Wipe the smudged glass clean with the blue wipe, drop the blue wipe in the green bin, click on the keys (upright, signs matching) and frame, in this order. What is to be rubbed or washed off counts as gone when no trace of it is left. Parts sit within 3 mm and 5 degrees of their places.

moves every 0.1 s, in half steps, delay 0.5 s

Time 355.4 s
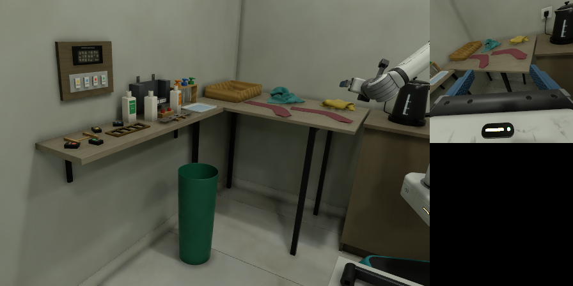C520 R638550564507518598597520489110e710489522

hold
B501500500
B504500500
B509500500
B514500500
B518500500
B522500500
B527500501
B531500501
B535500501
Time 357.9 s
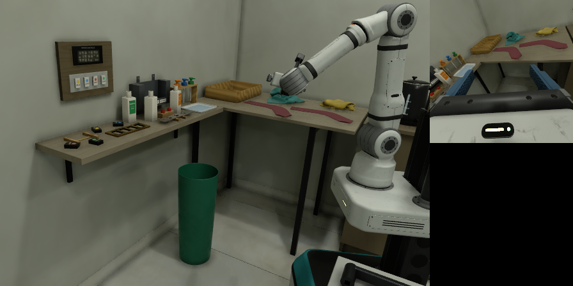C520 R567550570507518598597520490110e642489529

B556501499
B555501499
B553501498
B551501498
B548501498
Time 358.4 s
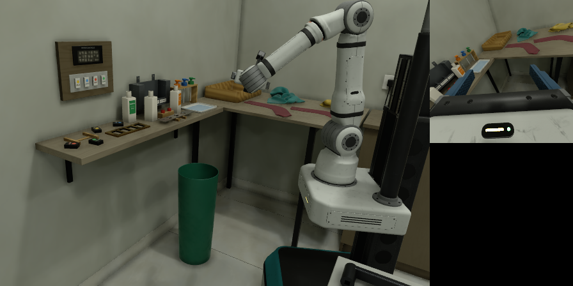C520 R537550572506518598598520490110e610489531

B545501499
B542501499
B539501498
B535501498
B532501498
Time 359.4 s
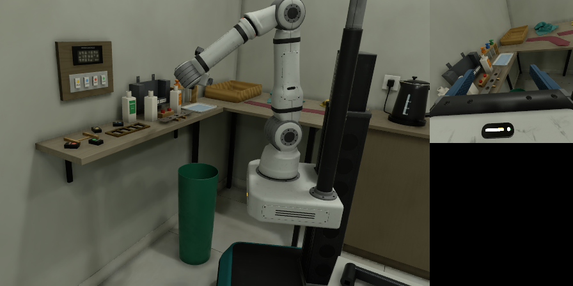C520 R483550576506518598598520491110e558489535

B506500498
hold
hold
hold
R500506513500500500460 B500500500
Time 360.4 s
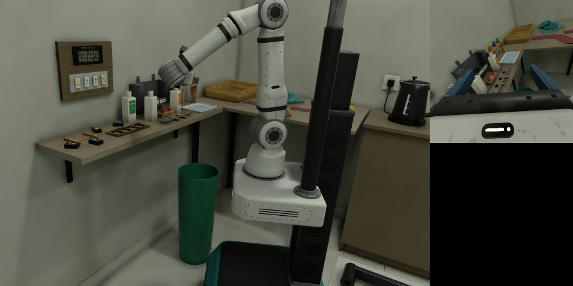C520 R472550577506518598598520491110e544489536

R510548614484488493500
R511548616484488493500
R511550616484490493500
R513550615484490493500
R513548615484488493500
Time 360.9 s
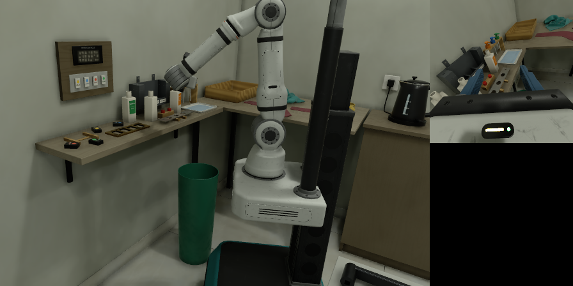C520 R473559600503522597598517493067e544489539

R513548615484488493500
R516550615484490493500
R516550615485490494500
R517548614485490494500
R517548614485490492500
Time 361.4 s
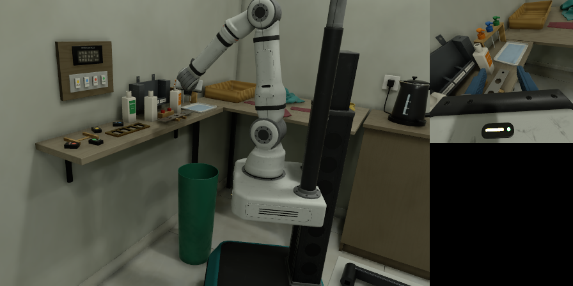C520 R476571628496535594599510500060e541490544

R517550614485490492500
R517550611485490494500
R517546598489492496500
R514540579495496497500
R507528549
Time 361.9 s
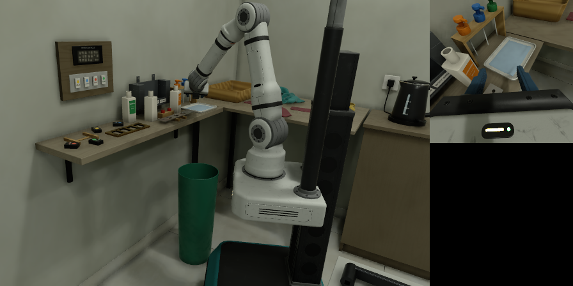C520 R480586663490550586599504509060e533493560

R501518523
hold
hold
R500500500
hold
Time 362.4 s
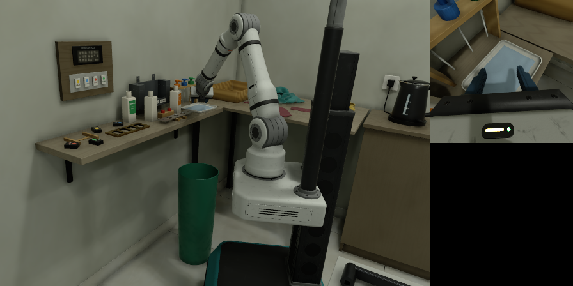C520 R484598688488559580599500515060e528502581

hold
R500504500
R498510501
R500512503
R500510503
R501510502498500501500
R498510501
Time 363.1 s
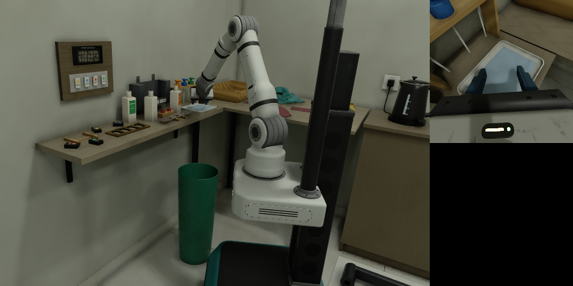C520 R484599690488559580599500516060e527504584

R498510501
R498512501
R501512502
R501512502
R500500500
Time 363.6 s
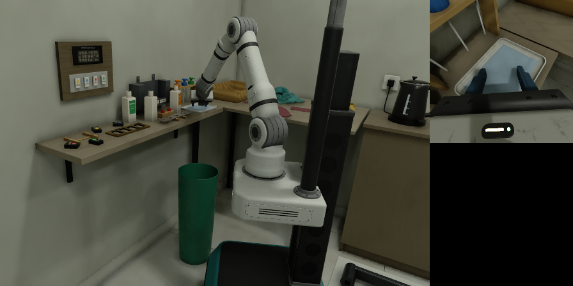C520 R484602690487559580599500516060e527505585

hold
hold
hold
hold
hold
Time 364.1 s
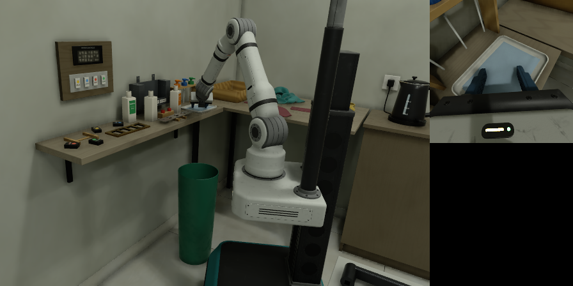C520 R484604691487558580599500516059e526506587

hold
R500502500500500500490
R500502500500500500490
R500502500500500500490
R498502501500500500490
R498502501500500500490
R500502500500500500490
R500502500500500500490
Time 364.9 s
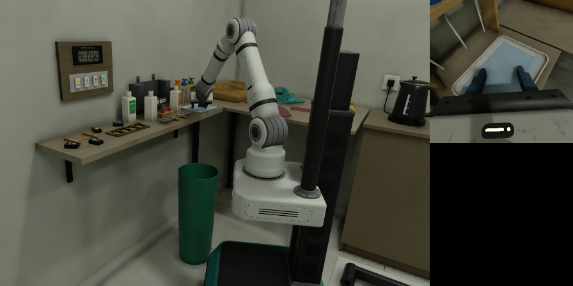C520 R484604691487559580599500516060e526506587

R500502500498500501490
R500502500498500501490
R501502502500500500490
R500502500499500498490
R500502500499500498493
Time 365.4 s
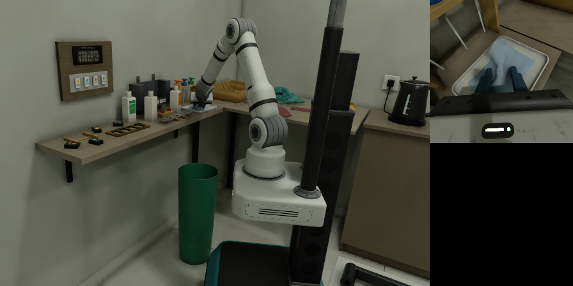C520 R484604691487559580599500516035e526506587

R500502500500500500495
hold
hold
hold
hold
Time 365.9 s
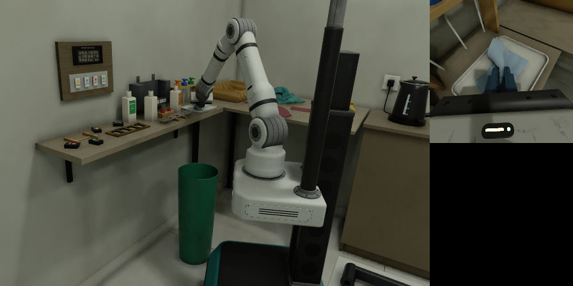C520 R484604691487559580599500516010e526506587

hold
hold
hold
hold
hold
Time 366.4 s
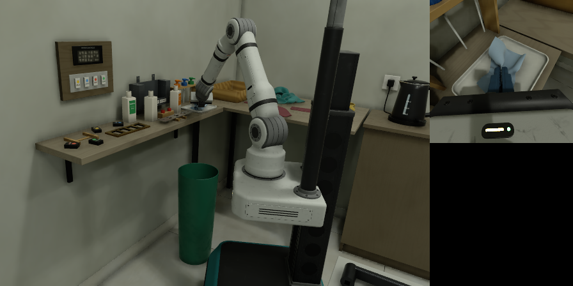C520 R484604691487559580599500516003e526506587

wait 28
R500500500
R500488500
R500468500
R501430502
R497400497
R489392468504496502500
R478402437505492503500
R470410415509488505500
R464418407511484507500
R459426404512482508500
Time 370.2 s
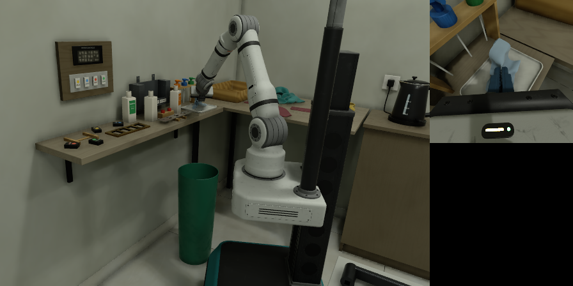C520 R484594691487559580599500515003e528503583

R455430402512482508500
R450434401512482508500
R446438399512482508500
R443442399512480508500
R441444398512480508500
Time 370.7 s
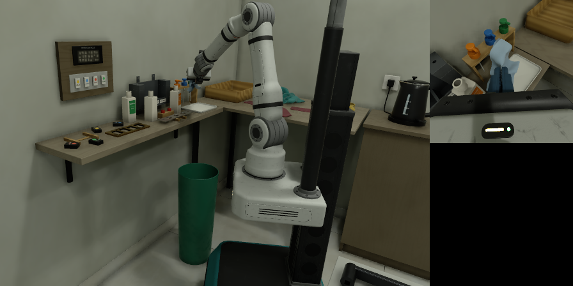C520 R477569671476552582597503526003e538493561

R437446397513480510500
R434450396513478510500
R429454397512478508500
R427458397512478508500
R422462398512478508500
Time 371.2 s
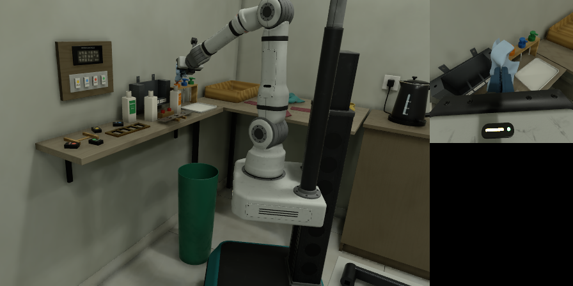C520 R463551643459539582590506543003e550489542

R419466398512478508500
R415470399512478508500
R414474400512478508500
R410480403513476510500
R405484405513476510500
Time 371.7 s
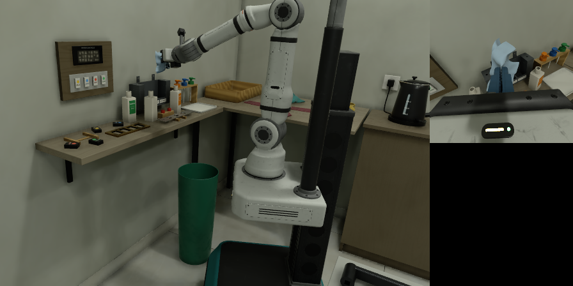C520 R445539615441526576580507560003e558489537

R400492406512476508500
R398496410512476508500
R395500418512478508500
R390506428509480508500
R397510448507486505500
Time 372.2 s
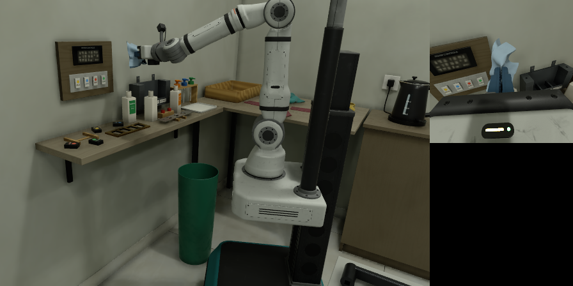C520 R422531588425512565566504575003e552489539

R413512468
R443508488
R469506500
R488500505
R497500503500498500500
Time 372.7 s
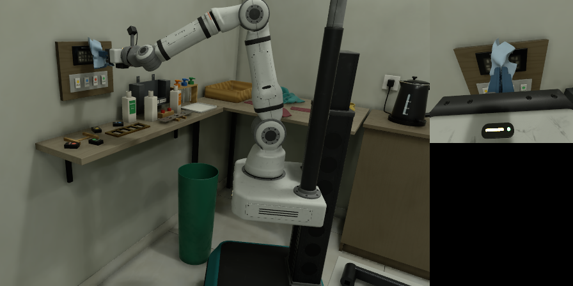C520 R394531566414501551551500586003e531491538

hold
hold
hold
R485498510
R470494517
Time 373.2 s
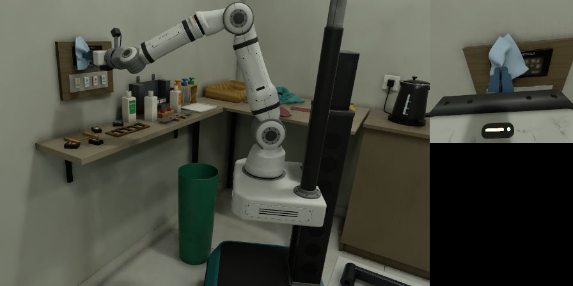C520 R383532563413500549549500587003e519495537

R468496514
R475498508500500503500
R481498505
R485498510500500500500
R493500519
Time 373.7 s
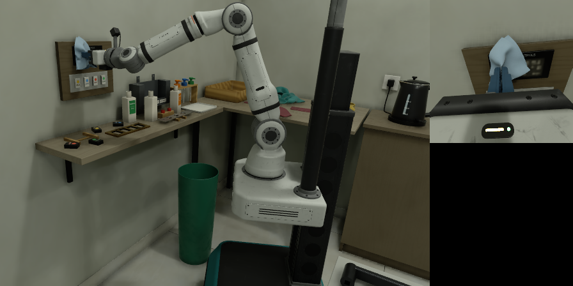C520 R382532564413500549549500587003e518495538

R503500534
R516502557
R526502572
R531502581
R530502579
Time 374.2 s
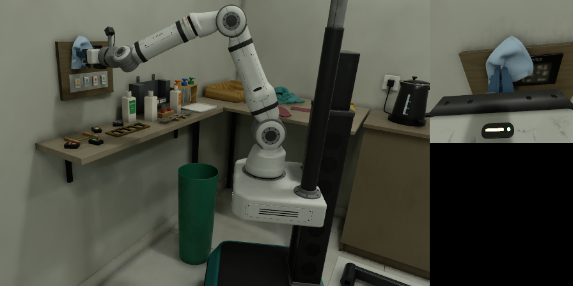C520 R377532566413500549549500587003e513497538

R520502564
R510502543
R494504515
R479506491
R462508461
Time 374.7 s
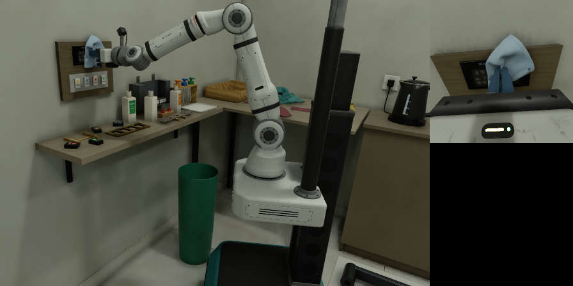C520 R383531579412499548548500588003e519495542

R453508441
R448504432
R447504434
R458502449
R469504469
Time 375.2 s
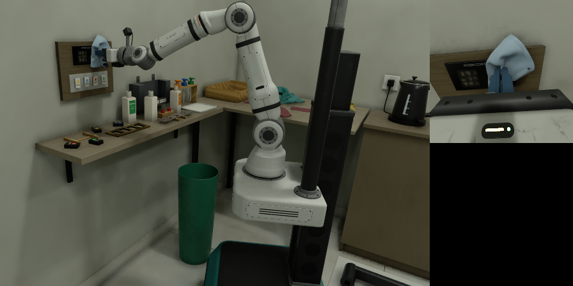C520 R387531585413499549549500587003e521494544

R486504499
R499508524
R515512552
R526510572
R531506581
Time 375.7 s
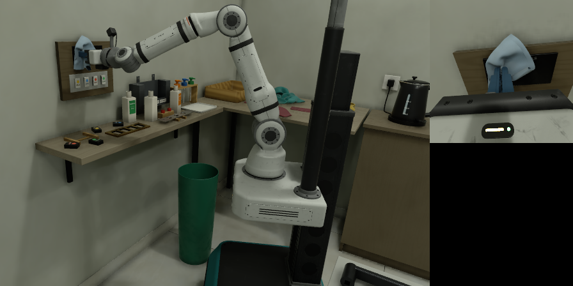C520 R377532568413500549549500587003e514497539

R530504579
R523504564
R512504545
R496506517
R481506490
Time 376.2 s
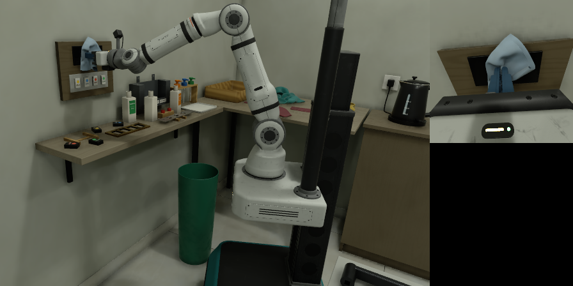C520 R381534575412499548548500588003e516496541

R465508461
R454510442
R449508436
R450504437
R459502451
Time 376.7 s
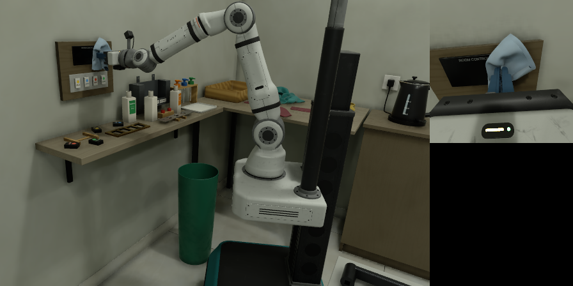C520 R388534586413499549549500587003e521495544

R470502468
R494504484
R519508489
R550516484
R573526478
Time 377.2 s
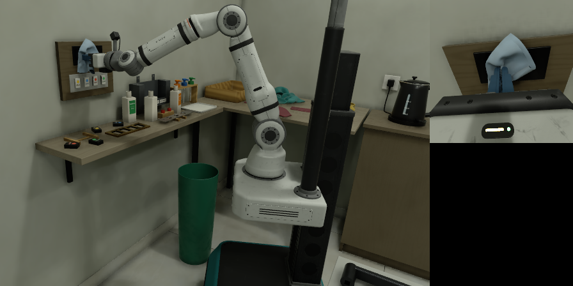C520 R379535572413500549549500587003e514497540

R582538476
R580544477
R567540480
R552530485
R529516491
